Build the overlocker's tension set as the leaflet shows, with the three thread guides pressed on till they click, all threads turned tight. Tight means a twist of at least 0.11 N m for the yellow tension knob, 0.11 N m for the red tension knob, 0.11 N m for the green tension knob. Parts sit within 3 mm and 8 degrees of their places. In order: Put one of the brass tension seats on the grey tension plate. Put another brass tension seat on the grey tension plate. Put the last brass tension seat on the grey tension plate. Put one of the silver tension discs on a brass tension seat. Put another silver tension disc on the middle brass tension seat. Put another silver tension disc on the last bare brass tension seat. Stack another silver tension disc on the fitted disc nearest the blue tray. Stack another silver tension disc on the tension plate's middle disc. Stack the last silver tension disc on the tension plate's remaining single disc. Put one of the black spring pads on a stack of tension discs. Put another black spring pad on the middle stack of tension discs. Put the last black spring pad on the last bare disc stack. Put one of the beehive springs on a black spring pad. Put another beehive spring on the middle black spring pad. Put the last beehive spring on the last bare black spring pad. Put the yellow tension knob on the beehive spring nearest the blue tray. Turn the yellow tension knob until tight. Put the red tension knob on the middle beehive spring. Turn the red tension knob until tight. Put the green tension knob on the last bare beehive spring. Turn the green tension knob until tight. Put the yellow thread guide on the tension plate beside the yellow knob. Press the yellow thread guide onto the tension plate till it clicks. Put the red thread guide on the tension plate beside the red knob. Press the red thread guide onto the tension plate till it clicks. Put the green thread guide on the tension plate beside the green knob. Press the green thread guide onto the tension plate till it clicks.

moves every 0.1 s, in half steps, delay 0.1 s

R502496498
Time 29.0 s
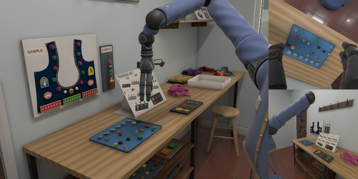C515 R515581540500600501481501402152t500408677i515590678m485590678e604463598

R502494498
R502484496e500492504
R500472496e498478504
R500460496e500466504
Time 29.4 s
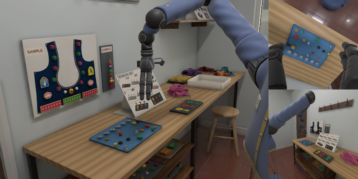C515 R515580540500600500481500402152t500408677i515590678m485590678e604462598

R502452498e502462502
R502446498e504458502
R502448498e502460502
R502454496e500462504
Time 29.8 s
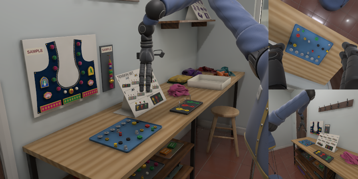C515 R515570540500600500481500402152t500408677i515590678m485590678e604453598

R502458496e500464504
R502456498e500464504
R502456498e500464504
R502456496e500464504
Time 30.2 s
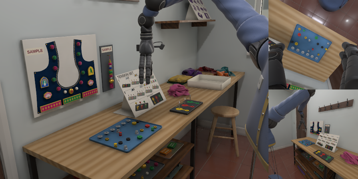C515 R515559540500600500481500402152t500408677i515590678m485590678e605444598

R502456496e500464504
R500458496e500464504
R500458498e500466504
R502458498e500466504
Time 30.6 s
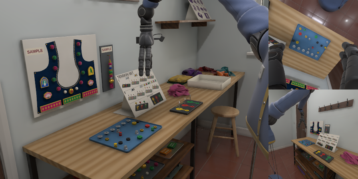C515 R515550540500600500481500402152t500408677i515590678m485590678e604434597

R502458496e502464504
R502462496e498468506
R502472496e495474508
R502486498e497486508
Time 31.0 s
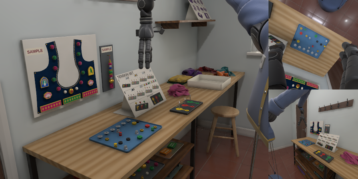C515 R515542540500600500481500402152t500408677i515590678m485590678e604426598

Re500500506
hold
hold
hold
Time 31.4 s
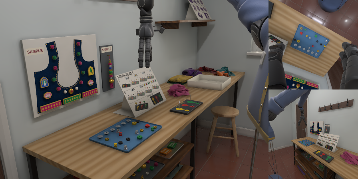C515 R515542540500600500481500402152t500408677i515590678m485590678e604424598

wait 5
R502496496
hold
hold
hold
hold
B500500495
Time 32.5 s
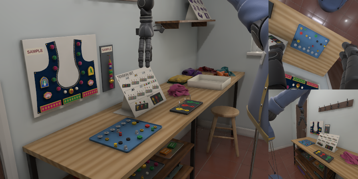C515 R515541540500600500481500402152t500408677i515590678m485590678e604424598

B500500483
B500500468
B500500454
B500500443
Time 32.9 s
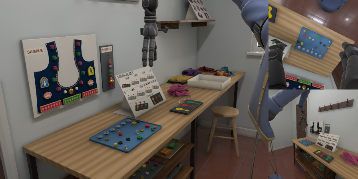C515 R523541549500600501474501403152t500408677i515590678m485590678e613424600

B500500435
B500500431
B500500431
B500500433
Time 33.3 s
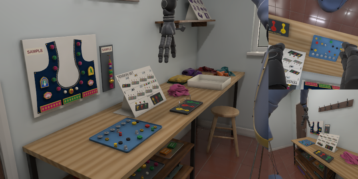C515 R549541571500600500455500411152t500408677i515590678m485590678e645424603

B500500440
B500500450
B500500462
B500500477
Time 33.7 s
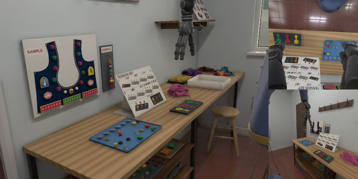C515 R572541584500600500442500419152t500408677i515590678m485590678e676424600

hold
hold
Rt500501500i500499500m500499500 B500500500
Rt500510500i500490500m500490500
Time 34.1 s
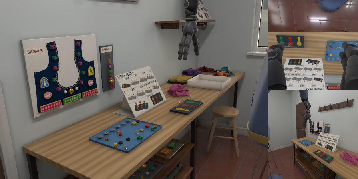C515 R577541587500600500439500421152t500408677i515590678m485590678e682424598

Rt500512500i500488500m500488500
Rt500511499i500489499m500489499
Rt500508499i500490499m500490499
Rt500507500i500489500m500489500
